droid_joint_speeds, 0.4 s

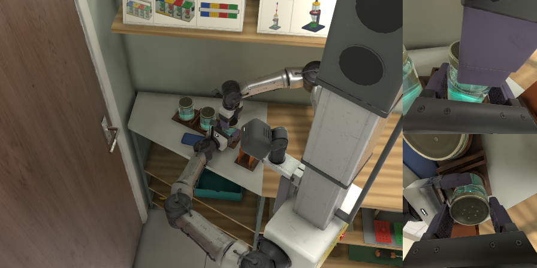R joints 114 47 -117 101 -75 79 49, 530 -269 114, 0 0 -100, -1 -100 0, 65. L joints 75 -1 -96 67 3 22 -108, 530 -266 61, -4 -100 -8, -100 4 0, 68. Torso joints 234. Base. Camera -157 672 1540, 41 -45 -79, -76 -64 -3

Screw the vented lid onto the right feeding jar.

[-0.01, -0.01, -0.03, 0.00, -0.01, -0.03, 0.56, 0.41, 0.00, 0.00, 0.00, -0.01, 0.00, 0.01, 0.00, 0.38, 0.000, 0.000, 0.000, 0.000]
